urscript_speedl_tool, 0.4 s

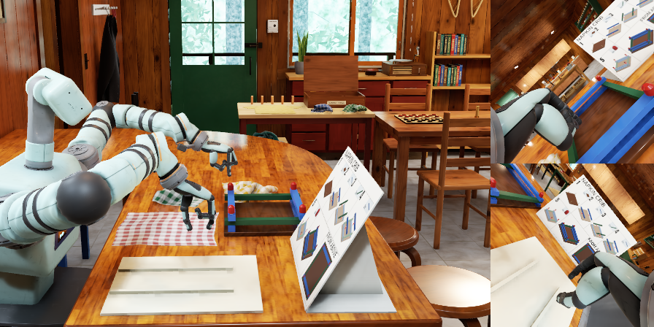R -103 475 1319, 0 100 0, 99 0 15, 18, tips 12 18 105, 13 61 106, 6 36 62. L -48 485 1802, 33 94 -10, -94 33 3, 0, tips 18 -37 67, 15 -38 104, 6 -37 63. Base. Camera 1626, 0 24 97, 100 0 0

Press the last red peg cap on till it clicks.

speedl(in_tool([0.000, 0.000, 0.000, 0.00, 0.00, 0.00]), a=5) # right
rq_move(197) # right
set_thumb([0.000, 0.000, 0.000]) # right
set_index([0.000, 0.000, 0.000]) # right
set_middle([0.000, 0.000, 0.000]) # right
speedl(in_tool([0.176, -0.004, 0.044, -0.02, 0.08, 0.19]), a=5) # left
rq_move(255) # left
set_thumb([0.000, 0.000, 0.000]) # left
set_index([0.000, 0.000, 0.000]) # left
set_middle([0.000, 0.000, 0.000]) # left
set_base([0.000, 0.000, 0.000])
